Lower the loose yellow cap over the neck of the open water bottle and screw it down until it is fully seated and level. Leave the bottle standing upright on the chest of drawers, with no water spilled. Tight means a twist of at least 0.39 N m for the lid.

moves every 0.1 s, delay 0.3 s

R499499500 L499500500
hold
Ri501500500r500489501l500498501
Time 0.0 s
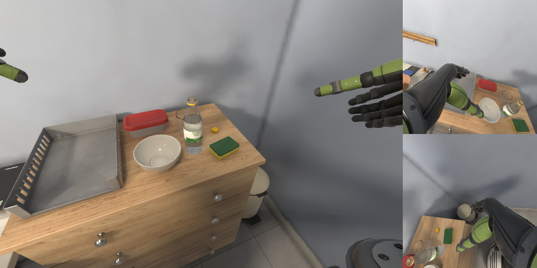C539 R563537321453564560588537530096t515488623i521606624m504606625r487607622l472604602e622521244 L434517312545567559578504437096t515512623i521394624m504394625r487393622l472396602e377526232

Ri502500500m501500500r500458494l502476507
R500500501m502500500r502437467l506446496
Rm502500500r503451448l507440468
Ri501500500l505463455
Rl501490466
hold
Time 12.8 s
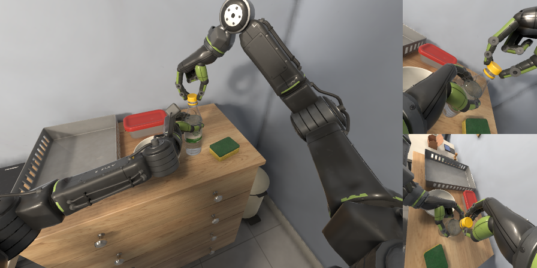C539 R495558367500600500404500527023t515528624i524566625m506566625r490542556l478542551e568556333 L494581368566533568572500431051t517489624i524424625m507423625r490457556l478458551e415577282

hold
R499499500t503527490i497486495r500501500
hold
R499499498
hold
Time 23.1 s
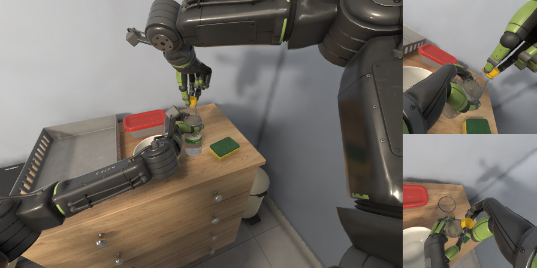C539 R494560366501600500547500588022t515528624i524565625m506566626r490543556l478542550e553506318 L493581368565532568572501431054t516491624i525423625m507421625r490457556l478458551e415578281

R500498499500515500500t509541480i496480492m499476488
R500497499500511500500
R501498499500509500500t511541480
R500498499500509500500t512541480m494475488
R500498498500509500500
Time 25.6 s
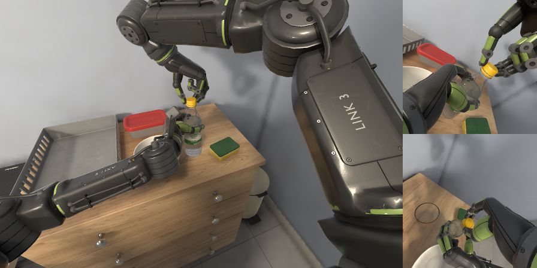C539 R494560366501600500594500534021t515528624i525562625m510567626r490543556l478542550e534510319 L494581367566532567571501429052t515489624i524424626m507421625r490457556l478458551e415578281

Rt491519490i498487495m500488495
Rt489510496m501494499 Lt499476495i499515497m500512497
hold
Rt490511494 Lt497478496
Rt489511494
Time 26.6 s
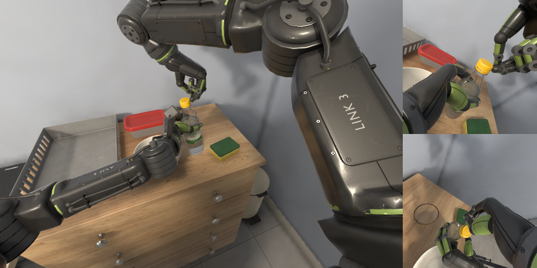C539 R494560366501600500594499533000t531556614i521554623m506548620r490544555l478543550e535510319 L493581367566532567571501430046t519485624i522425625m506423625r490456556l478458551e415578281

Rt488485506i501506503r500499503l501499503
Rt491491504i501501501r500498504l502498504 Lt496477495
Rt497508497i499490495m500492495r500498504l501498504
Rt500523489i497482491m499484491 Lt496476495i499511498m500510498
Rt501526485i497481490m499483490r500501500l501500500
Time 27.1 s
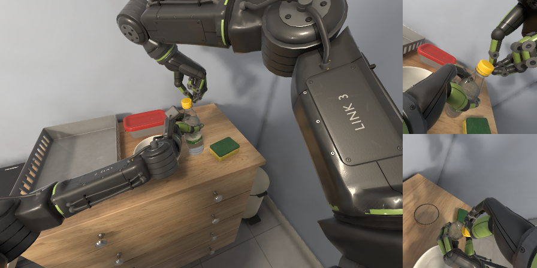C539 R494560367501600500594499533000t521545618i522558627m506555625r490543556l478542550e535510319 L494581367567532567571501429046t517486624i524427625m507424624r490456556l478458551e415578281

Rm498485491r500501498l500501499
R500495498t502522487i496480490l500501498
R501489498500499501500i493489494m499488493
R502485499t501505499i496496498m499496497r500499501l501499501
R502484499500499501500t498480508i498513503m500515503l501498503
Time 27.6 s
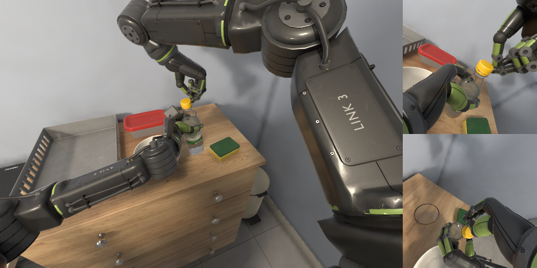C539 R494560367501600500594499533000t518558613i526547622m506548621r490543557l478541552e535510319 L494581367567532567571501430046t517487624i524427625m507424625r490456556l478458551e415578281

R502489499500491500500t498462510i499528504m501530505r500499505l500499504 L502500501500500501500t495476496
R502495500500479500500t499460509i500527503r500499504l500499503 L501500501499500502500
R502498501501468500500t499461507i500519502m501521502e529491498 L503500502499500504500
R502498501501461500500t500485501i499508500r500500502l500500502 L504500502498500505500
R502498500500458500500t500494501m500503500r500500502 L505500503497499505500
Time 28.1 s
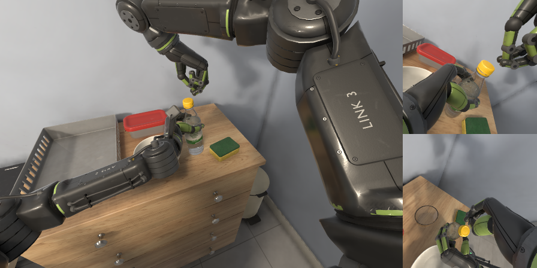C539 R495554367500600500590500543011t515540621i524565625m505566625r490541560l478540555e540507318 L495581367567533567571501429046t516487624i524427625m507424625r490456556l478458551e416578282

R502498500500459500500r500500502l501500502e541501500 L505500503498499505500
R502498500500466500500r500500502l501500502 L504500503498500505500
R501498500500475500500r500500502 L502500502498501504500t496480496i499509498m500508498
R500499500500486500500l500500501 Lt498492499i500503499m500503499
Rr500499501 Lt500501500i500499500m500499500
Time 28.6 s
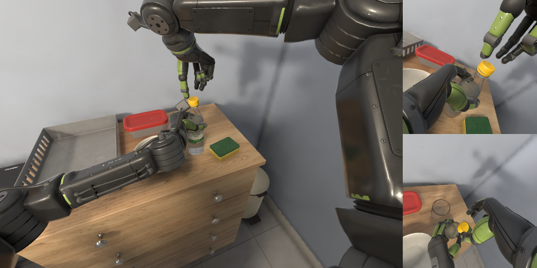C539 R496554367500600500533500594049t515515625i524578626m506579625r490541564l479540558e560506317 L497582369563543565571503429046t516487624i524427625m507424625r490456556l478458551e419574285

L500500499t500503500i500497500m500497500
Lt499504500i500496500m500496500
Lt498513500i500482500m500484500r500500503l500500502
Lt498514500i500482500r500502506l501502505
Lt499507500i500488500r500504505l501503504
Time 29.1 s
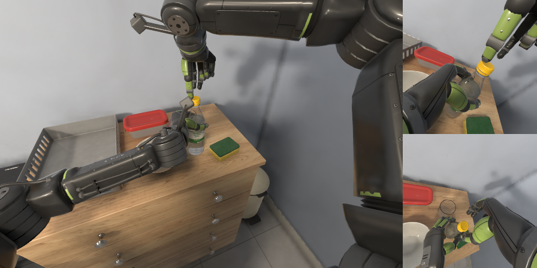C539 R496554368500600500521500598049t515515625i524578626m506579625r490540566l478540559e564507318 L498582370562545564570504429053t517490624i524424625m507422625r490456556l478458551e420573285

Lt500500499i500497500r500502505l501502504
Lt500497500m499500501r500499503l500500503
Lr500499504l500500503
Lr500500503
Lr500501504
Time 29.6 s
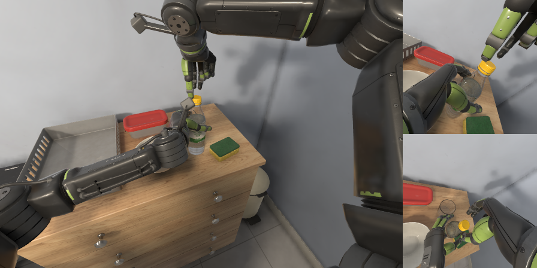C539 R496554367500600500522501598049t515515625i524578626m506579625r490540566l478540559e564507318 L498582370562544564570504429080t515501624i524406626m507407625r490459562l479461557e420573285

L499498498501499499500r500501503
L498497497502499497500l500500501
L498497496502499495500
L497496496503499494500e496505497
L498496496503499494500
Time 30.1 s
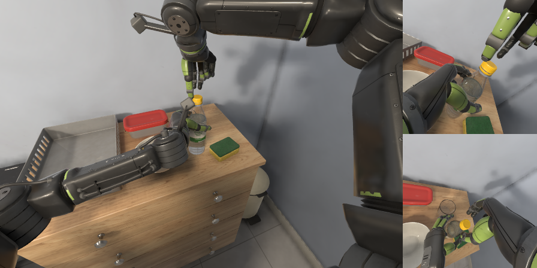C539 R496554367500600500522501598049t515515625i524578626m506579625r490540566l478540559e563507318 L498582369563543565571504429078t515500624i524406626m506407626r490460567l479461559e420574284

L498497496502500495500r500501499
hold
Lr500500499
hold
hold
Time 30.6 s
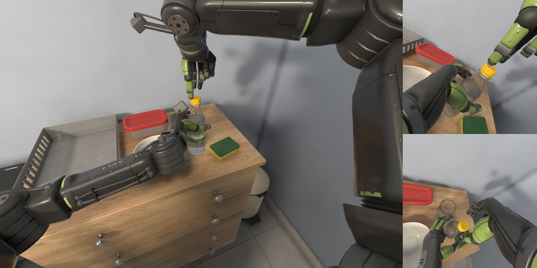C539 R496554367500600499522501598049t515515625i524578626m506579625r490540566l478540559e564507318 L497580368566534567572500430078t515500624i524406626m506407626r490460567l478461560e418577283

hold
hold
R499498497
hold
hold
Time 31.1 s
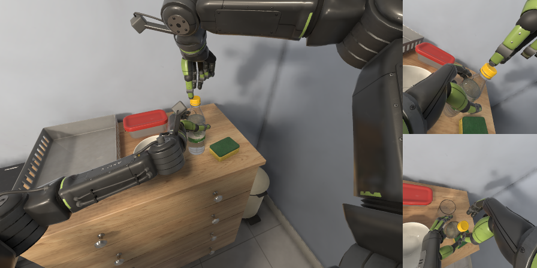C539 R496554367500600500522501598049t515515625i524578626m506579625r490540566l478540559e563507318 L497580368566534567572500430078t515500624i524406626m506407626r490460567l478461560e418577283

hold
R499499499501500500500 L499498499500499500500
L498498499t500495500i500504500m500504500
L497498498
L497498498t500495500i500504500m500504500
Lt500495500i500504500m500505500
Lt500495500i500504500m500505500
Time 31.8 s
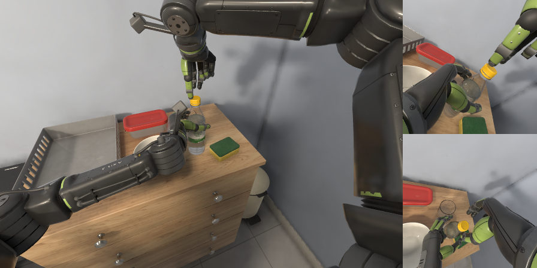C539 R496554367500600500522500598049t515515625i524578626m506579625r490540566l478540559e563507317 L496580368565534568572500431072t515496624i524409626m506410626r490460567l478461560e418577283

Lt500496500i500504500m500505500
Lt500501500i500504500m500505500
L499499499i500504500m500506500
Li500504500m500500499
Li500505500
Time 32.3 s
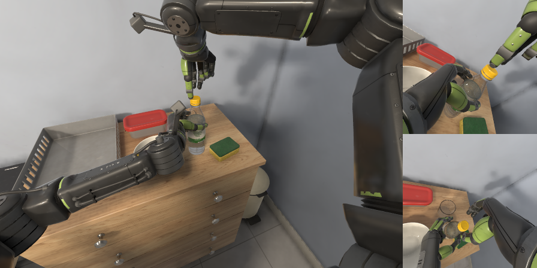C539 R496554367500600500522500598049t515515625i524578626m506579625r490540566l478540559e563507317 L496580368565534568572500431062t515492624i524415626m506416626r490460567l478461560e418577283

Li500505500
Li500505500
R499499498 Li500502500
R499501497 Lt500489500i499505499m500505500r500500498l501500499
R500504497 Lt501477498i499510498m500510498r500500497l501500497
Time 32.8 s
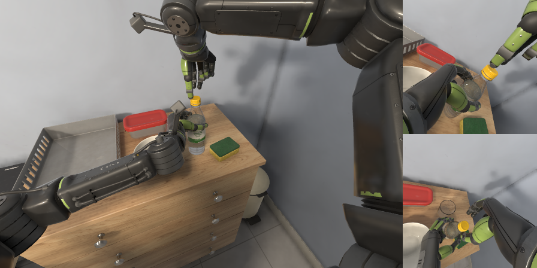C539 R496554367500600500522500598049t515515625i524578626m506579625r490540566l478540559e563507317 L496580368565534568572500431060t515494624i524422626m506417625r490460567l478461560e418577283

R500506497 L500501498t502470495i498515497m500514497r500500497
R500508498 L499502499r500500497l501500497
R499509498 L499504499t501470495i498517497m499515497r500500497
R499509498e499501501 L498505499t501472495r500500497l500500498
R499507499 L498507499r500500497l500500498
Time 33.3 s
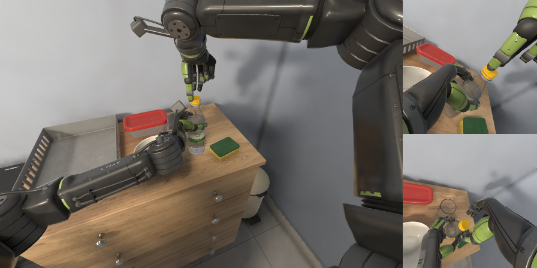C539 R496556367499600500522500598049t515515625i524578626m506579625r490540566l478540559e564508318 L496580368565534568572500431053t516489624i524423625m506419625r490460564l479461557e418577283

R499504499 L498508499
L499508499r500499497l500499498
L499509499
hold
Lt498470495r499499499l500499498
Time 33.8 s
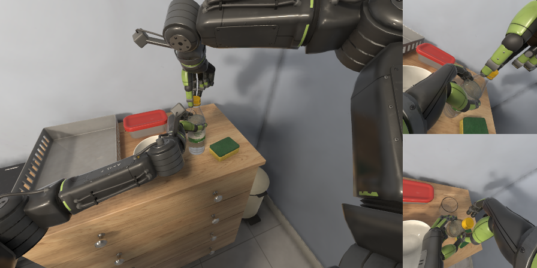C539 R496560367500600500522500598049t515515625i524578626m506579625r490540566l478540559e564509319 L496580368565533568572501431054t517490624i525423625m506419625r490460559l479460554e418578283

hold
hold
L499508499r500499499l500499499
hold
R500499500
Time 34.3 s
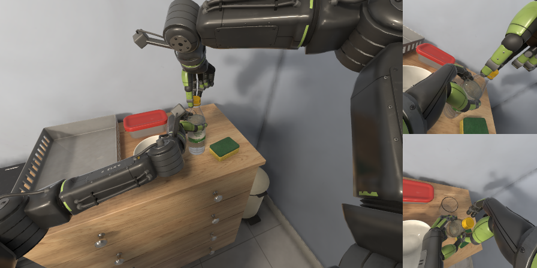C539 R496560367500600500522500598049t515515625i524578626m506579625r490540566l478540559e564509319 L496580368565533568572501431054t517490624i525423625m506419625r490458557l478458551e418578283

Lt497470494m500515497r500499499
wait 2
R501500500
R502501501500500499500t500505500i500494500m500495500
hold
Rt500505500i500494500m500495500
Rt500505500i500494500m500495500
Rt500504500i500494500m500495500 Lt496470495
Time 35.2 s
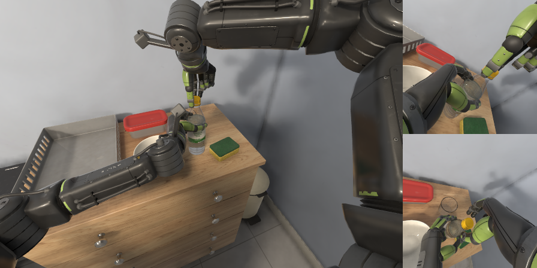C539 R497561367500600500522500598043t515517625i524575626m506576625r490540566l478540559e564509319 L496581368565533568572501431054t517490624i525423625m508419625r490457556l478458550e418578283

Rt500505500i500494500m500495500
Rt500505500i500494500m500495500
Rt500505500i500494500m500495500
Rt500500499i500499500m500498500
Rt501517495i499491497m500493497r500500499
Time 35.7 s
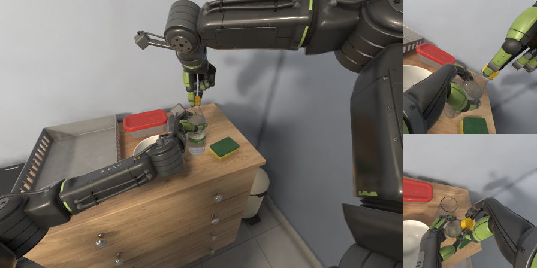C539 R497561367500600500522500598028t515524625i524566626m506568625r490540566l478540559e564509319 L496580368565533568572501431054t517490624i525423625m508419625r490457556l478458550e418578283

Rt503534487i497483493m500486493r500500497l501500498
Rt505544479i496477490m499480490
R500499499500501500500r500500497l501501497
R500499499500505500500i497477491r500500497
R500499499500511500500t505542480l500500498
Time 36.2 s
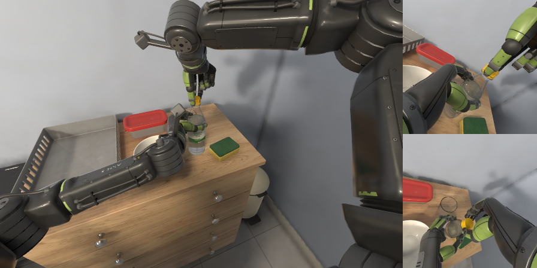C539 R497561367500600500522500598023t516527624i523564626m506565625r490540564l479540558e564509319 L496580368565533568572501431054t517490624i525423625m508419625r490457556l478458550e418578283

R500499499500514500500i499476490r500500497l500500498 Lt495470494
R500499499500514500500
R500499499500512500500i498477491r500501497l500501498
R500499499500511500500
R500499499500510500500t511542480m500479491r500501498l500501498
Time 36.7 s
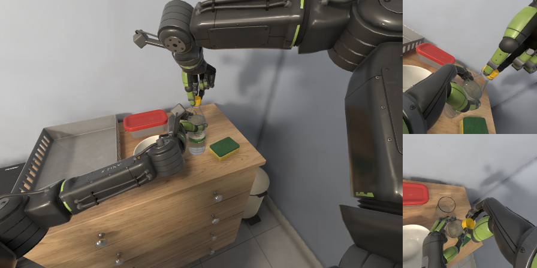C539 R497561367500600500539500592022t512528624i525563625m505566625r490540559l479540554e559508319 L496580368565533568572501430054t517490624i525423625m508419625r490457556l478458550e418578283

R500499499500508500500
R500499499500505500500e494497498
Rt514542479i495480491m499478489r499501499l500500499
hold
hold
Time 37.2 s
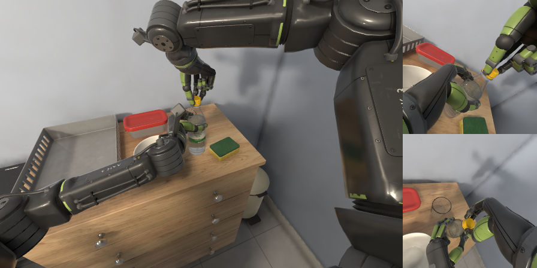C539 R497561367500600500553500585021t509528623i525561625m506566625r490541557l478542552e555508319 L496580368566533568572501430054t516490624i525423625m508419625r490457556l478458550e418578283

R501499498500504500500t516542479i498479491r500502499
R501499498500508500500
R500499499499510500500
R500499499499510500500t517542479
R500499499500510500500
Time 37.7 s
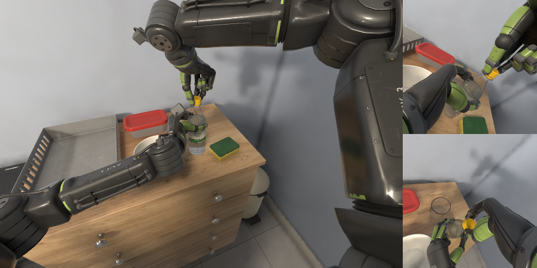C539 R497561367500600501556499583021t509528623i524562625m507566625r490543556l478542551e553507319 L496580368566533568572500430054t516490624i525423625m508419625r490457556l478458550e418578283

R500499499500510500500t519542479m498477489
R500499499500507500500
Rt520543478i495480491
Rt513542478m496476488 Lt498470495i497516497
hold
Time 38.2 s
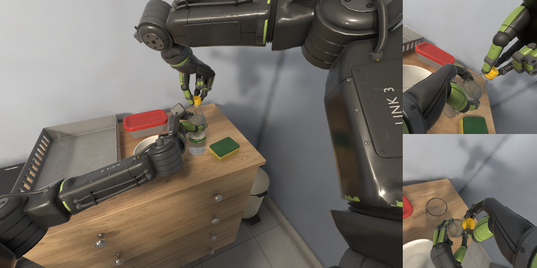C539 R497561368500600500569500572020t515528624i525560625m509567625r490543555l478542551e549508319 L497580368566533567571500430054t515490624i525423626m508419625r490457556l478458550e418578283

R499497498t498514493i497489496m500487494 Lt503469495m498512497
R498493500t498498502i499496499m503506504
R498488501t498489504i501500500m503515507
R499485501t498488504i501502500m501516506 Lt500473495i498515497
R499486500500498500500t495482504i501511501m502517503r500499502l500499501
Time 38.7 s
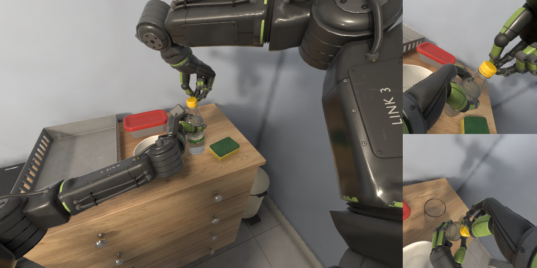C539 R497560368500600500570500571000t528549617i523555623m505550619r490543555l478542551e549508319 L496581368565534568572500431048t516487624i524425625m507423624r490457556l478458550e418578282

R499490499500492500500t492478504i501519502m501516501r500496504l501497503
R499495498500485500500t492482503i500517502m500510501r500499505l501498505
R500498497500482500500t493488502i499511501r500499503e516497498 Lt498474495
R501500497500482500500t495494501m499501500r500501504
R500499497500482500500m500501500r500500504l500500502
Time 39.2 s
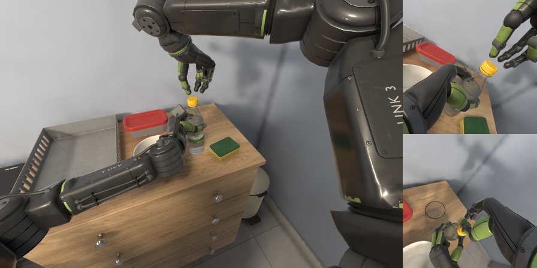C539 R497555368500600500564500577032t522525623i525570625m507575625r490541558l478539553e552506318 L496581368565534568572500431047t517486624i524425625m507423624r490457556l478458550e418578283

R499499497500482500500
R500499497500482500500r500500502l500500502
R500498498500483500500r500500502
R500498498500490500500l501500502 Lt497474495m500511498
R499499498r500499501
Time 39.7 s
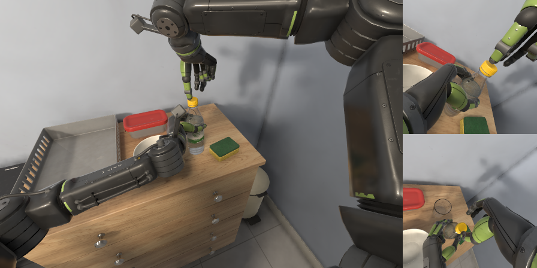C539 R497555367500600500534500594046t516516625i524577625m507577625r490541564l478539557e561507318 L496581368565534568572500431047t516486624i524425625m507423624r490457556l478458550e418579283

hold
hold
R500494499500500500500t499494500i500506500m500506500 L498503499t497481497i499511498m499508498
R502489498501499500500t499488500i500513500m500512500 L498502499t499493499i500504499m500503499
R505485496503496503500i500511500 L498501499t500501500i500499500m500499500
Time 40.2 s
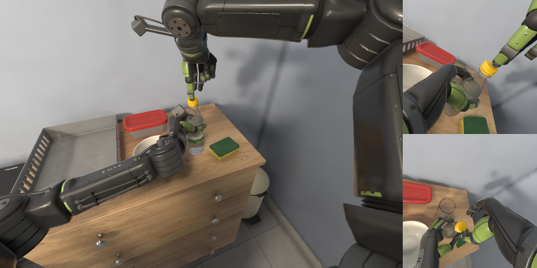C539 R497555367500600500522500598046t516516625i524577625m507577625r490540566l479539559e564508318 L496582368565534568572500431047t516486624i524425625m507423625r490457556l478458550e418579283

R508483494505494505500e522497492 L498500498t500503500i499497500m500497500
R511483492506492506500e530500490 L499499498t499504500i499495500m500495500
R514486491507490507500e535506491 L499498498t499514499i499481499m499483500r500500503l500502503
R515489491508490508500 L499497499t499523498i499475500m499475500r500501503
R516490490508490508500 Lt499519498i500482500m499481500r500502507l501502506
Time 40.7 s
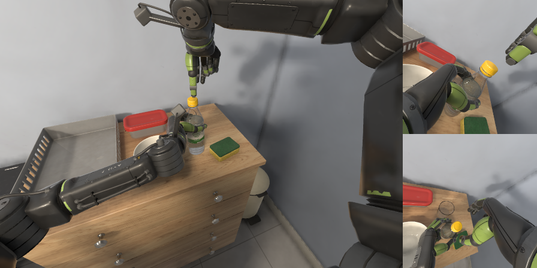C539 R499548365495600505515496599069t515505625i524589625m507589625r490540566l479539559e573507314 L496582368565534568572500431054t517490624i524422625m507420625r490457556l478458550e418578282

R517492489508490507500 L499498499t499508499i500494500r500501504l501501503
R517492489508490507500 Li500498499m500499500
R517494489507490507500 L497497496t500499501r500500502l500500502
R518495489507490507500 L493495492e493496498
R518495490508490507500 L487491487r500500502e486495495
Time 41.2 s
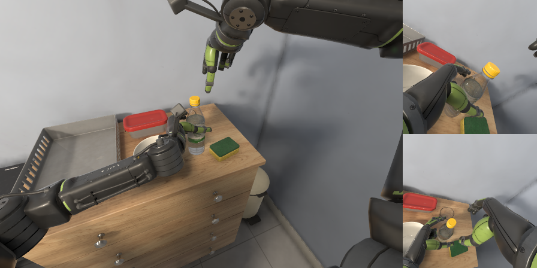C539 R508543361479596517497482598070t515504625i524589625m507589625r490540566l479539559e594515309 L496581368565535568572500431096t515512623i524398625m506395625r490459562l479461556e417578282

R518496490508490508500 L482488482r500500502l500500502e481495492
R517497489507490507500 L479483478e477494489
R516498490507490507500 L477479476l501500501e476490488
R514498492506492506500 L477476476r500501501e477488488
R512499493504494505500 L478476477e479487488
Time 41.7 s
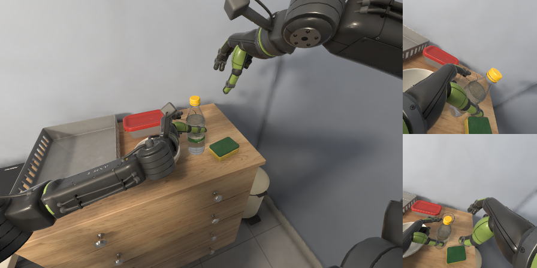C539 R517540356461589525483467593070t515504625i524589625m507589625r490540566l479539559e611531301 L489577362565535568572500431096t515511623i523400626m507396625r490459565l478461559e409575279

R508499495503495503500 L481476480e481487489
R504499496502497502500 L485479484e487488492
L490483489e492491495
L494489493e495494497
L496495496e497497498
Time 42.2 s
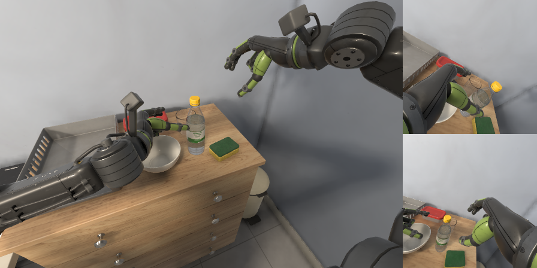C539 R523540353450582527475456586070t515504625i524589625m507589625r490540566l479539559e619543294 L478565350565534568572500431096t515511623i523400626m507396625r490460566l479461559e397569273

R500499499 Le500498500
L500499499
hold
hold
hold
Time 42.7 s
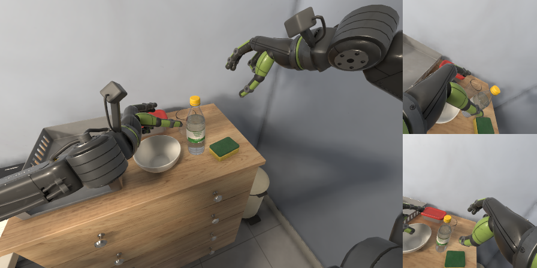C539 R523540353449582527475456586070t515504625i524589625m507589625r490540566l479539559e619543294 L476561348565535568572500431096t515511623i523400626m507396625r490460566l479461559e396567271

hold
R498498498
hold
R499499498
hold
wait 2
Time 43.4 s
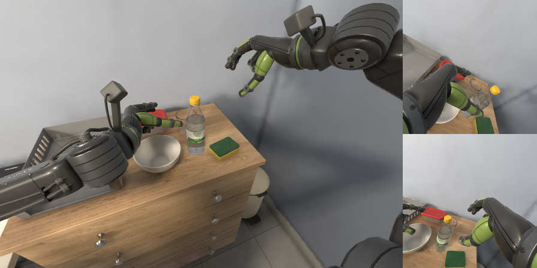C539 R523540353449582527475456586070t515504625i524589625m507589625r490540566l479539559e619543294 L476561348565534568572500431096t515511623i523400626m507396625r490460566l479461559e396567271

hold
hold
hold
hold
hold
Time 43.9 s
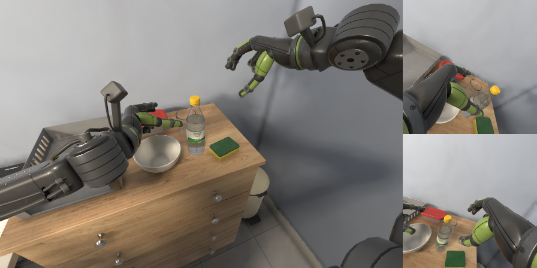C539 R523540353449582527475456586070t515504625i524589625m507589625r490540566l479539559e619543294 L476561348565534568572500431096t515511623i523400626m507396625r490460566l479461559e396567271

hold
hold
hold
hold
hold
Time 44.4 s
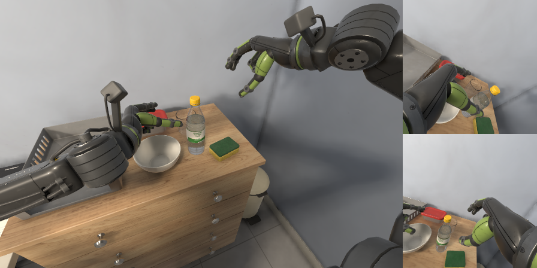C539 R523540353449582527475456586070t515504625i524589625m507589625r490540566l479539559e619543294 L476561348565534568572500431096t515511623i523400626m507396625r490460566l479461559e396567271

done
